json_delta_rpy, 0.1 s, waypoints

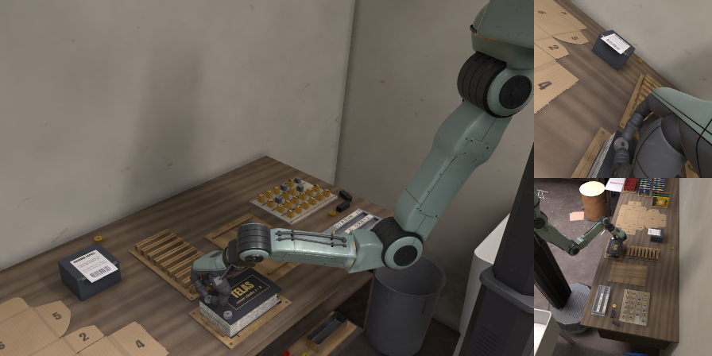R 383 502 52, 0 1 -100, 98 21 0, 5, tips 22 38 129, 24 71 130, 8 54 76, -14 52 67. Base. Camera -426 928 899, 71 -51 -48, -57 -82 3

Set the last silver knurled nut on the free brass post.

{"arm": {"position": {"x": -3.4, "y": 0.6, "z": 0.7}, "rotation": {"roll": -0.6, "pitch": 0.2, "yaw": -28.6}, "grip": 0.00, "thumb": {"thumb_x": 1.4, "thumb_y": 6.2, "thumb_z": -2.2}, "index": {"index_x": 1.1, "index_y": -6.9, "index_z": -3.5}, "middle": {"middle_x": 0.0, "middle_y": 0.0, "middle_z": 0.7}, "ring": {"ring_x": 0.0, "ring_y": 0.0, "ring_z": -0.1}}, "base": {"forward": 0.0, "left": 0.0, "turn_left": 0.1}}
